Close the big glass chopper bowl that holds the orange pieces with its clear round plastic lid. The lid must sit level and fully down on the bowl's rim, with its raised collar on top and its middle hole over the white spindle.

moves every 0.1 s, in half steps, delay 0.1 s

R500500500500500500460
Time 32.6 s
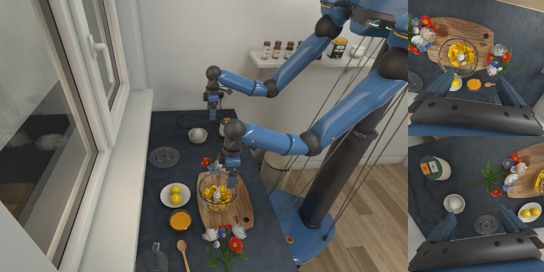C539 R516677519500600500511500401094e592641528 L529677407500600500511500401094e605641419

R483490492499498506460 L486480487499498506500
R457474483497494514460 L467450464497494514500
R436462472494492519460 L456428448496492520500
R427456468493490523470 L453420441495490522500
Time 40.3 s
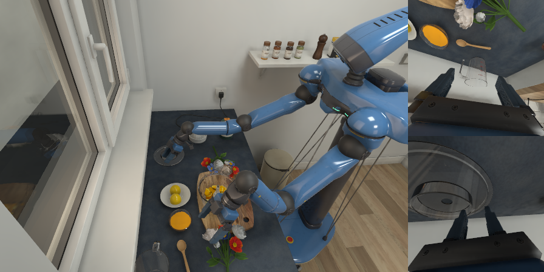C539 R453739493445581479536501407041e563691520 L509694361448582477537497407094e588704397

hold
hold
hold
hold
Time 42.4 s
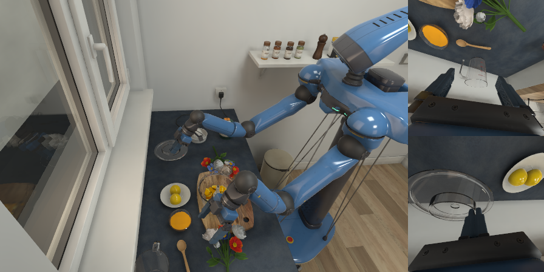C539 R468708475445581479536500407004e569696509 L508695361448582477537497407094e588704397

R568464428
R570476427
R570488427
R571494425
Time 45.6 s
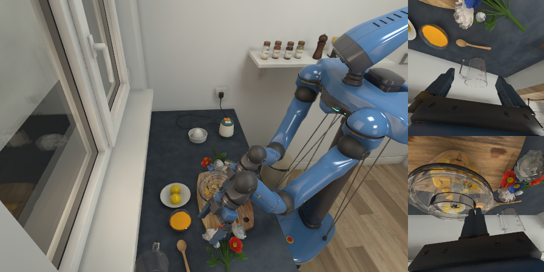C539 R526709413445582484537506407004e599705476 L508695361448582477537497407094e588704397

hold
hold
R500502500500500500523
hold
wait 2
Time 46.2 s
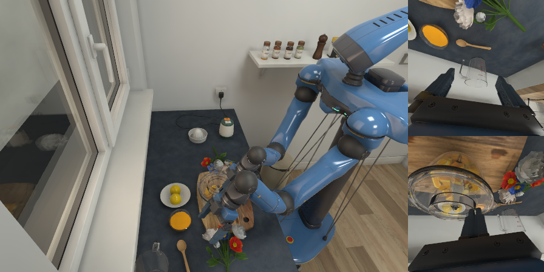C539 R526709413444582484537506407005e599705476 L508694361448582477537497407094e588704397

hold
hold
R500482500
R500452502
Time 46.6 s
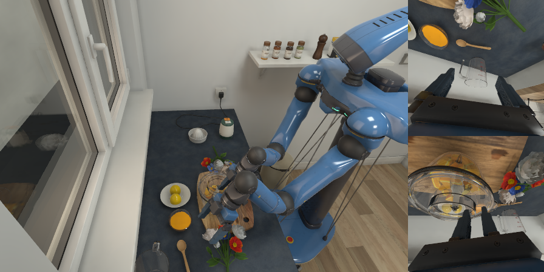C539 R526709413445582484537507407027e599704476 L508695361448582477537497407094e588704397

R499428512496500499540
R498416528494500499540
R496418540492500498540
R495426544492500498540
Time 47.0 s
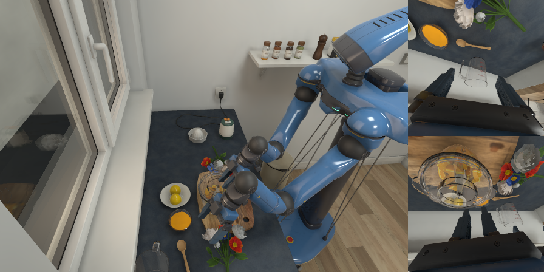C539 R526693417445581481537503407027e594699475 L508695361448582477537497407094e588704397

R497448534494500499540
R499476516498500500540
R500496502500500500534
hold
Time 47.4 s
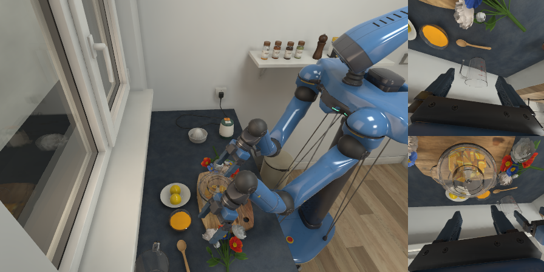C539 R525684423445581478537500407069e592697476 L508695361448582477537497407094e588704397

hold
hold
hold
hold
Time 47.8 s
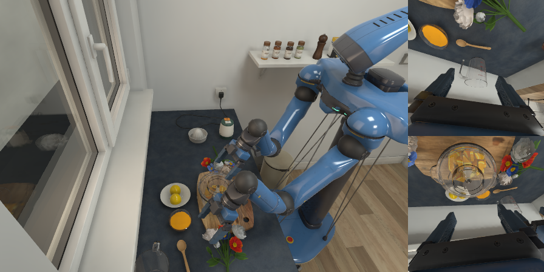C539 R525684423445581478537500407094e592697476 L508695361448582477537497407094e588704397

hold
hold
hold
hold
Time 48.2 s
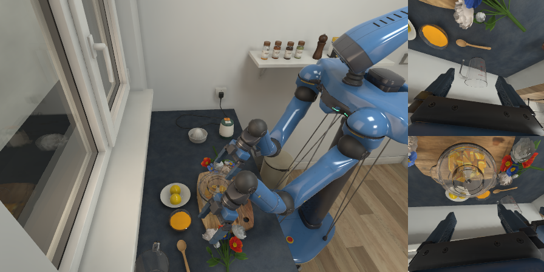C539 R525685423445581478537500407094e592697476 L508695361448582477537497407094e588704397

hold
hold
hold
hold
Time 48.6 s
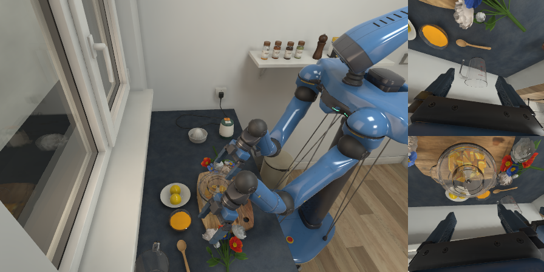C539 R525685423445581478537500407094e592697476 L508695361448582477537497407094e588704397

done
